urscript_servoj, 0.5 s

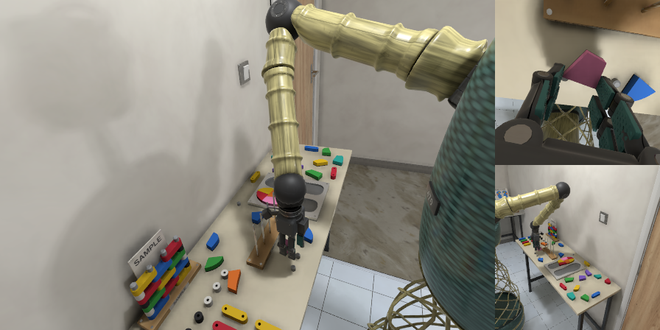R joints 111 25 32 133 -112 -43 123, 468 -121 86, 0 -1 -100, -28 -96 1, 46. Torso joints 793. Base. Camera 353 395 730, 34 -78 -53, -94 -33 -12
servoj([1.9359, 0.4450, 0.5567, 2.3222, -1.9511, -0.7473, 2.1493])
rq_move(151)
set_torso([0.793])
set_base([0.000, 0.000, 0.0000])

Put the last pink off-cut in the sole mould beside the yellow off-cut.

servoj([1.9877, 0.7461, 0.4349, 2.3571, -2.0007, -0.7926, 2.4490])
rq_move(155)
set_base([0.000, 0.000, -0.0004])
